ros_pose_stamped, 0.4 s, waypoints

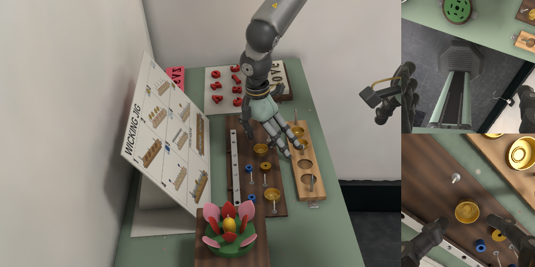R 441 -467 56, -1 2 -100, -56 83 3, 47, tips 0 -33 145, 23 101 130, 0 31 146, -23 102 129. L 330 -66 335, 0 0 -100, 0 -100 0, 126, tips 0 76 145, 23 -74 147, 0 -74 147, -23 -74 147. Base. Camera 698 357 800, -9 -77 -63, -97 22 -12
right_pose: {position: {x: 0.4408, y: -0.4671, z: 0.0560}, orientation: {x: 0.294, y: -0.956, z: -0.012, w: 0.004}}
right_gripper: {position: 0.0469}
right_thumb: {thumb_x: 0.0000, thumb_y: -0.0334, thumb_z: 0.1450}
right_index: {index_x: 0.0230, index_y: 0.1014, index_z: 0.1304}
right_middle: {middle_x: 0.0000, middle_y: 0.0312, middle_z: 0.1463}
right_ring: {ring_x: -0.0230, ring_y: 0.1022, ring_z: 0.1293}
left_pose: {position: {x: 0.3296, y: -0.0664, z: 0.3353}, orientation: {x: -1.000, y: 0.000, z: 0.001, w: 0.001}}
left_gripper: {position: 0.1261}
left_thumb: {thumb_x: 0.0000, thumb_y: 0.0757, thumb_z: 0.1449}
left_index: {index_x: 0.0230, index_y: -0.0741, index_z: 0.1465}
left_middle: {middle_x: 0.0000, middle_y: -0.0741, middle_z: 0.1465}
left_ring: {ring_x: -0.0230, ring_y: -0.0741, ring_z: 0.1465}
base: {forward: 0.0000, left: 0.0000, turn_left: 0.000}

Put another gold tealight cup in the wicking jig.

right_pose: {position: {x: 0.4413, y: -0.4671, z: 0.0303}, orientation: {x: 0.294, y: -0.956, z: -0.012, w: 0.003}}
right_gripper: {position: 0.0380}
right_thumb: {thumb_x: 0.0000, thumb_y: -0.0284, thumb_z: 0.1450}
right_index: {index_x: 0.0230, index_y: 0.1030, index_z: 0.1296}
right_middle: {middle_x: 0.0000, middle_y: 0.0272, middle_z: 0.1463}
right_ring: {ring_x: -0.0230, ring_y: 0.1030, ring_z: 0.1296}
left_pose: {position: {x: 0.3299, y: -0.0665, z: 0.3352}, orientation: {x: -1.000, y: 0.000, z: 0.001, w: 0.001}}
base: {forward: 0.0000, left: -0.0001, turn_left: 0.000}
